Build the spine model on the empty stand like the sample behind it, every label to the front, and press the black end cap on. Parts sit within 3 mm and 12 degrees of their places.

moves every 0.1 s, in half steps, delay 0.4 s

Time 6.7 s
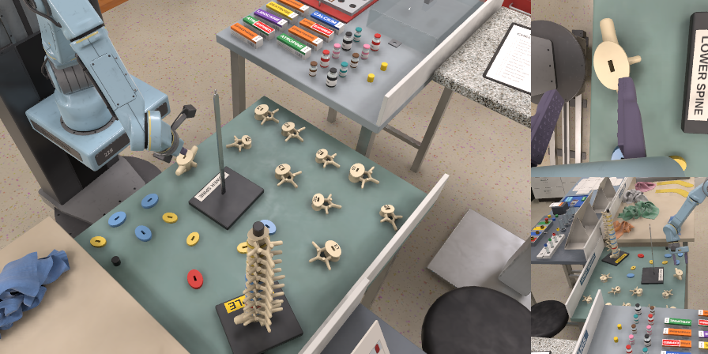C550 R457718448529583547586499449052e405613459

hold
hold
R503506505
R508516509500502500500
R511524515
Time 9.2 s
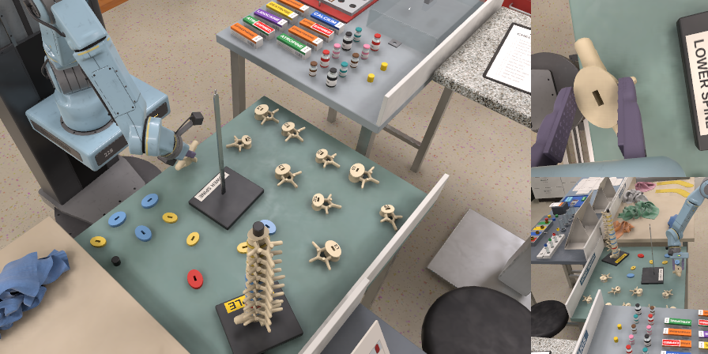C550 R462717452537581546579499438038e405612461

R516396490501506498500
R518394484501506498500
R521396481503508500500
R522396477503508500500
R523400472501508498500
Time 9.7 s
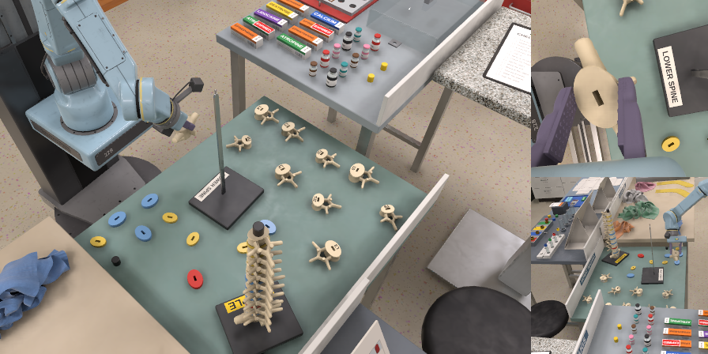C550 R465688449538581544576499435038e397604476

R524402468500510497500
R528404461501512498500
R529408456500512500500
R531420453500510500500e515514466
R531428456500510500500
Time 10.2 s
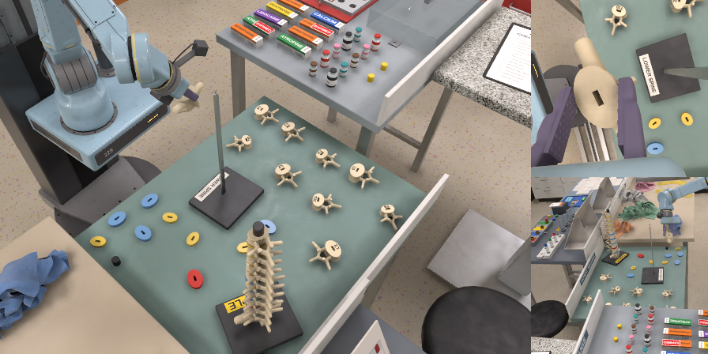C550 R471660443542581541571499429038e395602480

R530446460500508500500
R526464472498506499500
R519476480
R512486489
R507496495
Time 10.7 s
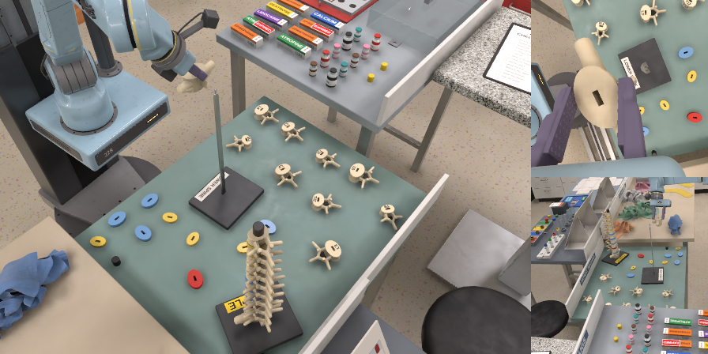C550 R478638431546581538564500423038e400606471

hold
hold
hold
R508500499
R518502497
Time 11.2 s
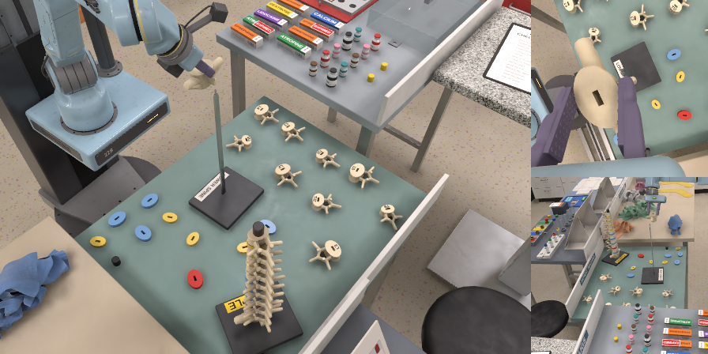C550 R481635428547581536563499422038e403608468

R525504495502502501500
R526504493
R518506497
R508512499
R500512500
R500510500
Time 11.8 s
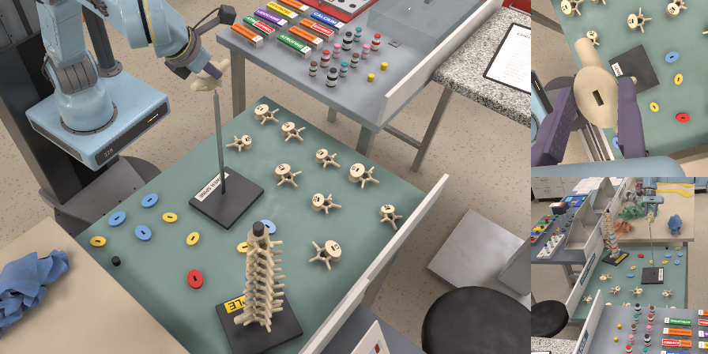C550 R486636427546581536562500421038e406610466

R500508500
R500508500
hold
hold
hold
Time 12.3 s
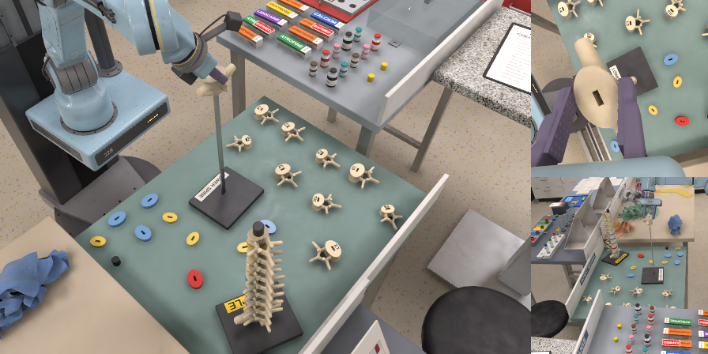C550 R487638427547581536562500421038e407610466

R500512500
R500526500
R500542500
R498558499
R500580500
R500596500
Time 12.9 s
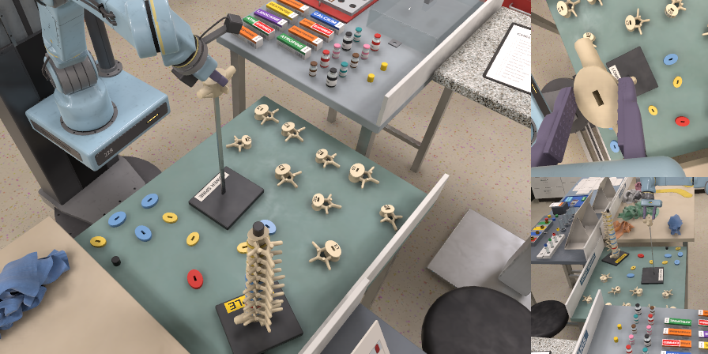C550 R487641427547581536562500421038e407610466

R500602500
R498604499
R499606502
R499604502
R500602500
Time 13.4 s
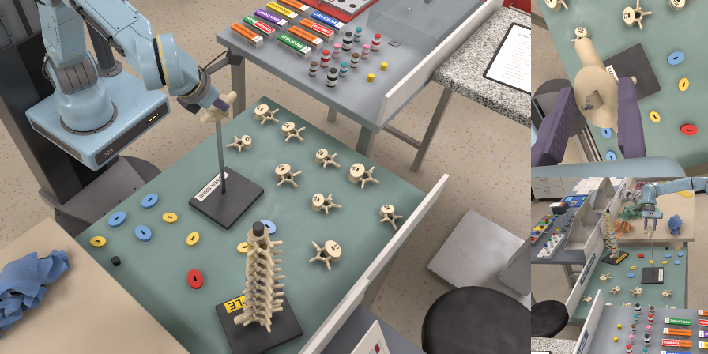C550 R487661427547581536562500421038e407610465

R500602500e515526463
R500604500
R497602500
R499598502
R498588499
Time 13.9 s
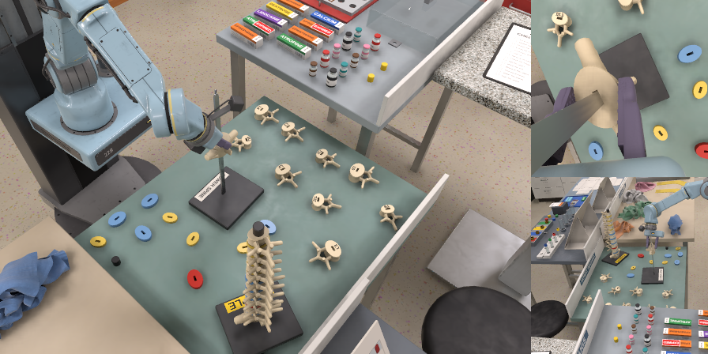C550 R488690427547581536562500421038e411616458

R498572499
R500556500
R499534502
R499522502500500500513
hold
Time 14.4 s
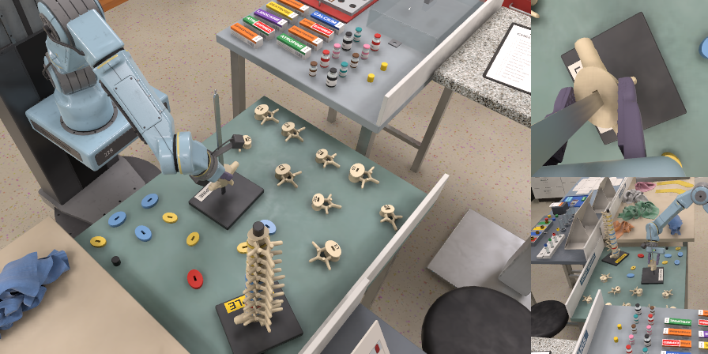C550 R488717427547581536562500421038e416625448

R500502500
hold
hold
hold
R498494496
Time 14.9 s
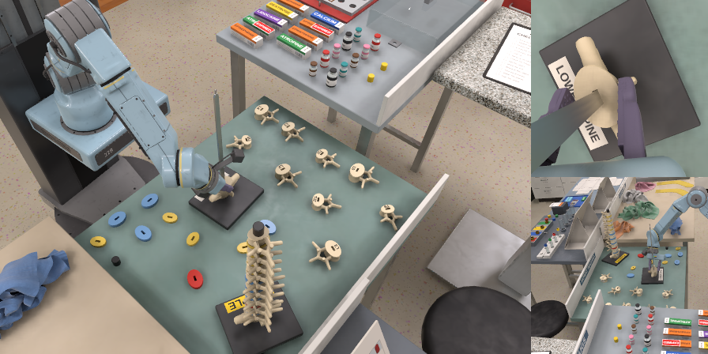C550 R488724427547581536562499421051e417627446

R495486491
R486472483
R475462474499498502500
R459464458497492500500
R445472444497486500497
R430482437498484499500
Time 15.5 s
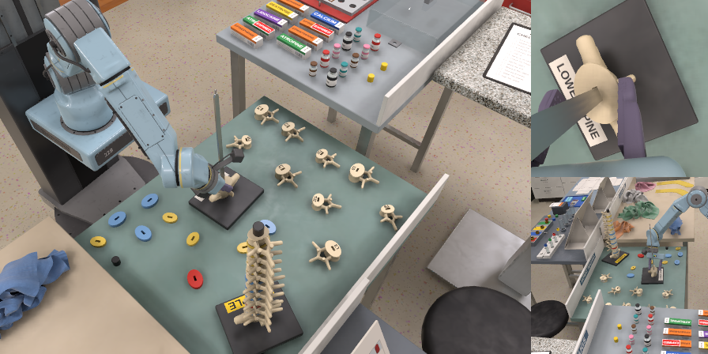C550 R487722425547581536562500421051e416626447

R421490442497484497497
R411496460496492499500
R402498483496502502500
R399508509496510505500
R401522525497518503500e446468520
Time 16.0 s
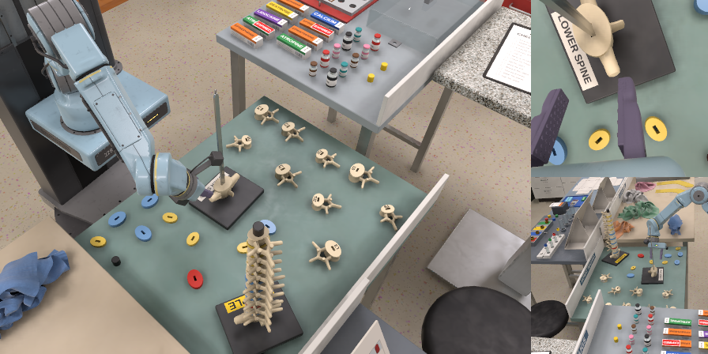C550 R472714412543581539569498428047e407625443

R412538531502522501500e448480509
R428550531506520499500
R453554528508516499500
R474544522506510499500
R490532515503504500500
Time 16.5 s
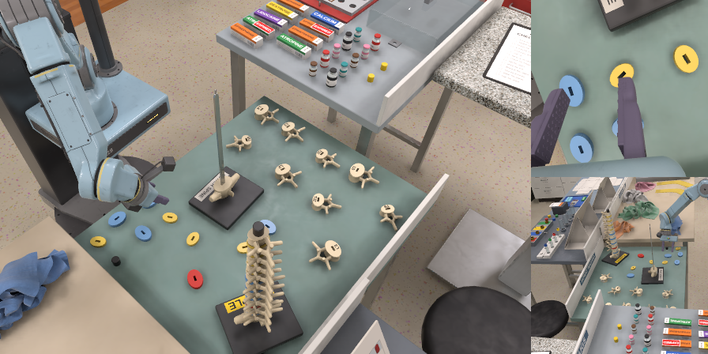C550 R446717412545583533564496423046e393618446

R499520507501502498500
R503508503
R502502501
hold
hold
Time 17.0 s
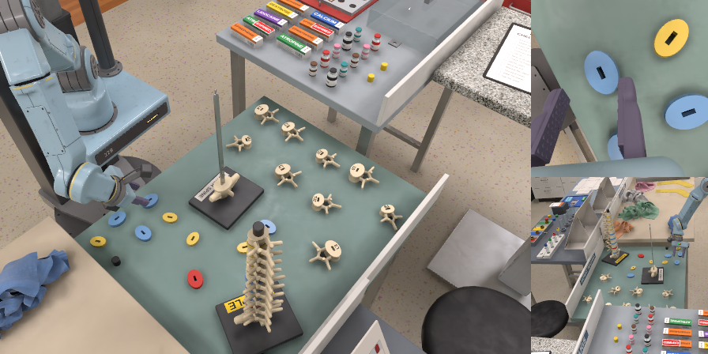C550 R437729418549581532555499417046e389621442

R503508503
R508516506
R512524510
R514524512
R512518507
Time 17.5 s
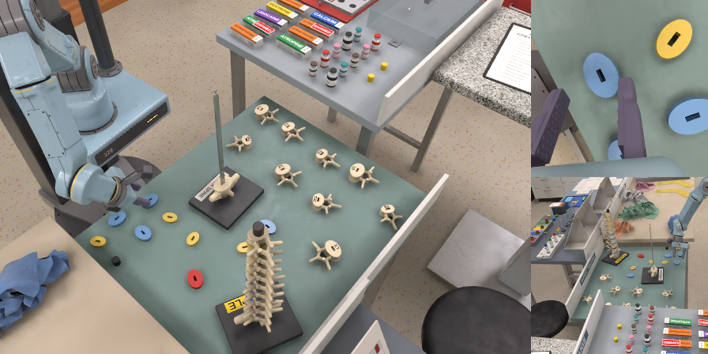C550 R437730418549581532555499417046e389621441

R509512505
R503506503
R502502501
R500500500
R500500500500500500460
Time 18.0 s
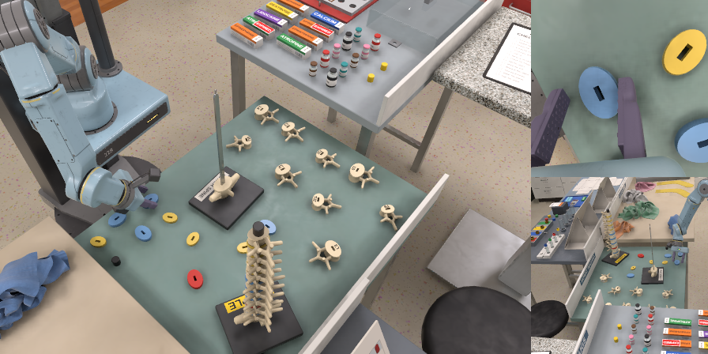C550 R440735420549581532555499417046e391624438

R500500500500500500460
R500500500500500500460
R500500500500500500465
hold
hold
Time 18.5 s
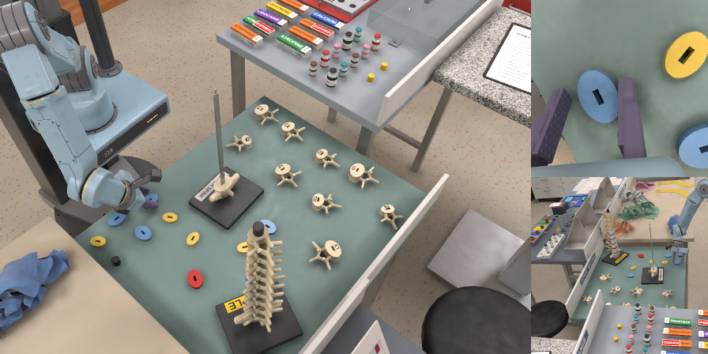C550 R440736420549581532555499417034e392624438

R500498500
R502488501
R503472503
R509446505501498498500
R518422507501496498500
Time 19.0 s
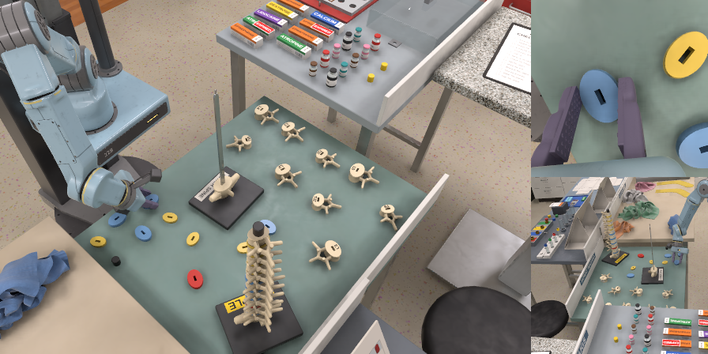C550 R440735420549581532555499417034e392624438

R525406510501496498500
R530400514500496497500
R534396515
R535398514501498498500
R537398512501498498500
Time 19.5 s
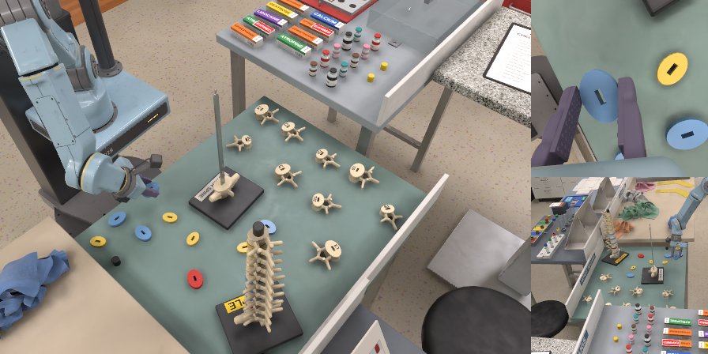C550 R444719422549580533557499418034e392615449

R536396509
R539398506
R541400503
R546400502
R547402503
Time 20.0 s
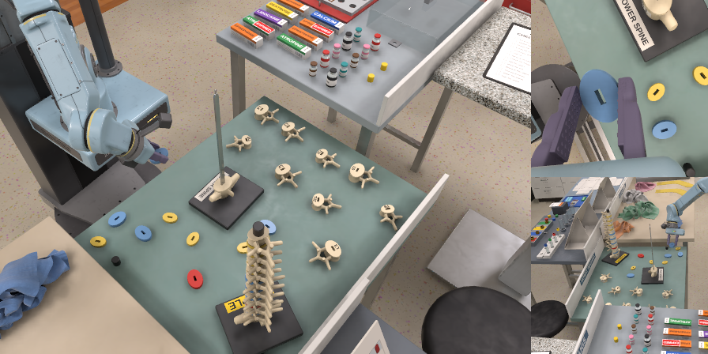C550 R454690426550580534558499419034e391606466

R550404500501498498500
R554404501501496498500
R557414501500494500500
R557426501499496502500e523514475
R551444498499496502500
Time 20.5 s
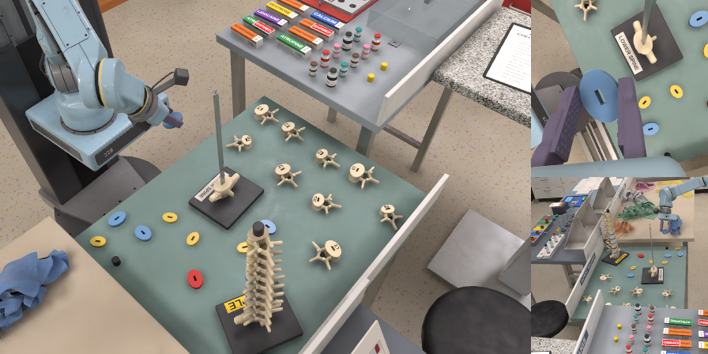C550 R466662427550579535559499419034e393604473

R538462498499498502500
R528476500
R518488500
hold
hold
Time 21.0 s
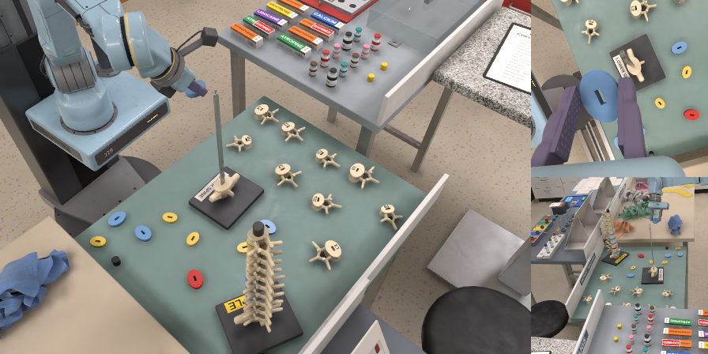C550 R479644427547580536562499421034e399607468

R500500500
hold
R503500500
R512500502499498502500
R523502501
R527508502500498500500
R520512501
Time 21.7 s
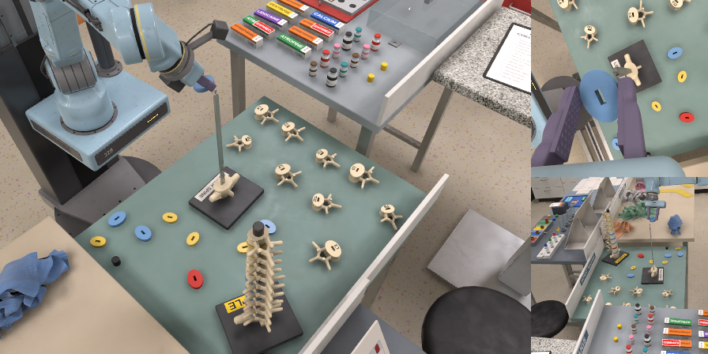C550 R481642427547580536562499421034e401608467

R512510502
R504512501
R500512500
R498510499
R498506499
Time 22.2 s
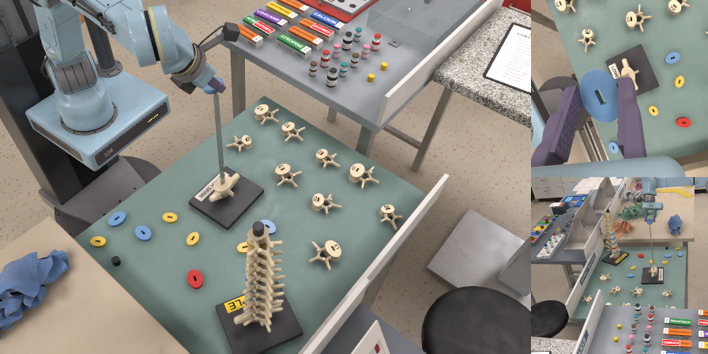C550 R487644427546581536563499422034e404610465

hold
hold
R500512500
R500526500
R500544500
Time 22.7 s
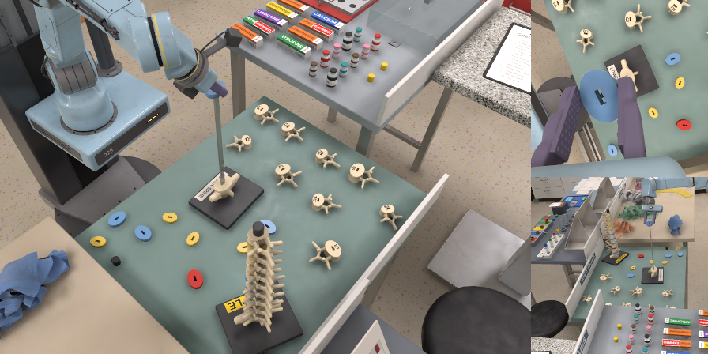C550 R487646427546581537563499422034e404610465

R500560500
R500582500
R500598500
R500606500
R500604500
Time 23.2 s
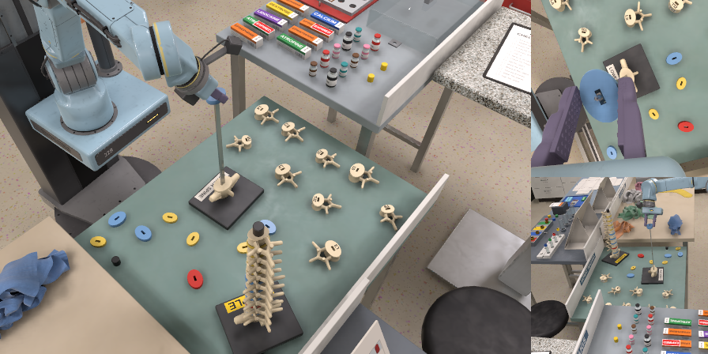C550 R487654427546581536563499422034e404610464

R500606500
R500604500
R500604500e515528463
R500604500e516532459
R498602499e519534459
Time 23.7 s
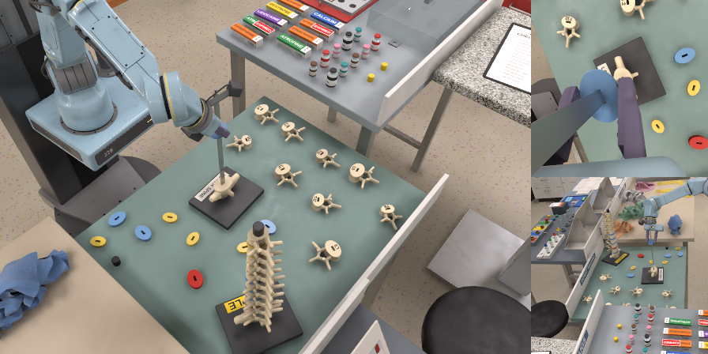C550 R487681427546581537563499422034e407614459

R500592500e518536463
R498576499
R498556499
R499536502
R500522500500500500513
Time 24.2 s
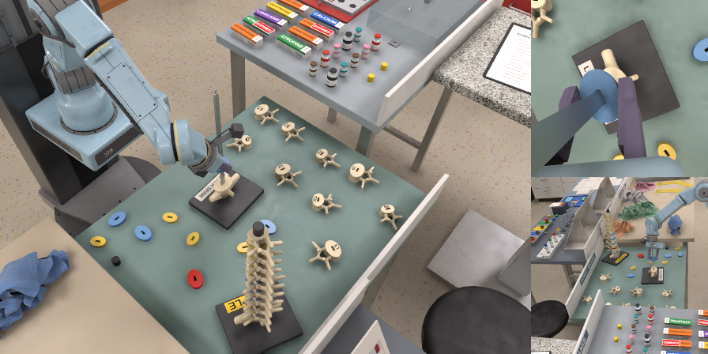C550 R487709427546581537563499422034e412623449

R500508500
R500502500
hold
hold
hold
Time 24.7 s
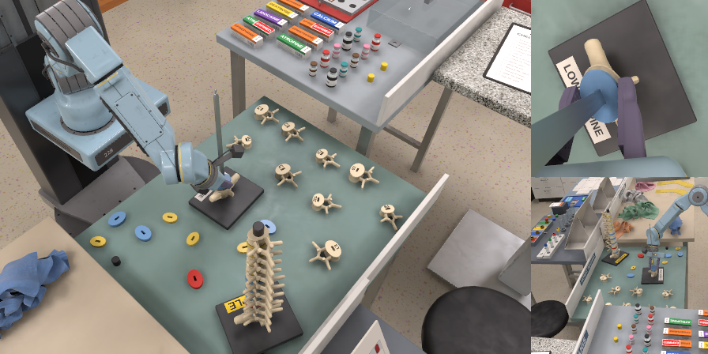C550 R487721427546581537563499422040e414627445

R498494496
R495484488
R484466482500502500500
R474450475500504500500
R462432468503510500500
R454420462503516500500
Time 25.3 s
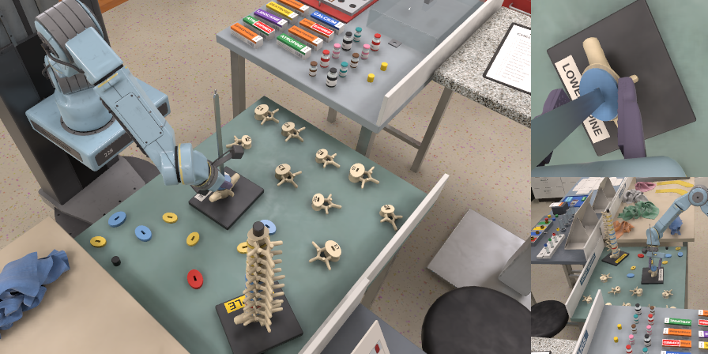C550 R487720426546581537563499422047e413626445

R450410463501522498500
R447406466500526500503
R445410475502530501500
R449416486503532500505
R455430504501532498500
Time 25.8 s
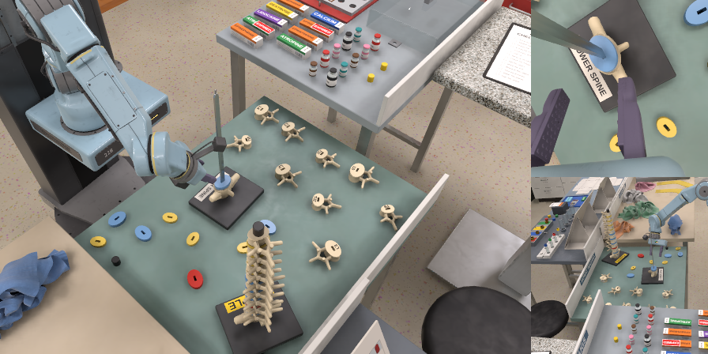C550 R476700417551580532553500415047e403617452

R465450523501530498500
R483476548503528497500
R495496569501526496504
R512516586501524496500
R530532592501520496500
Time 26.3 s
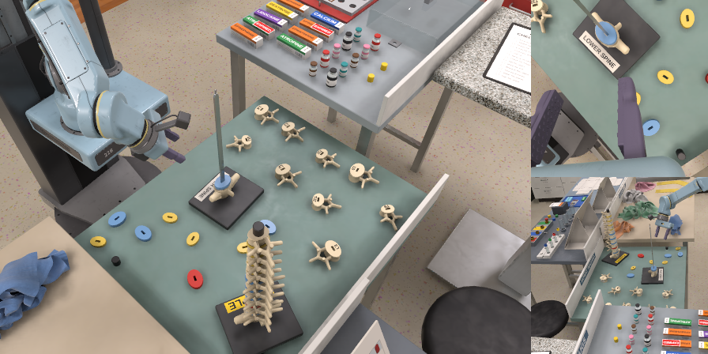C550 R463680416558579517526501404053e393605469

R548544587501516496500
R560550578501512498500
R571550565501510498500
R584550555500508497500e547514466
R593548538498504499500e560524453
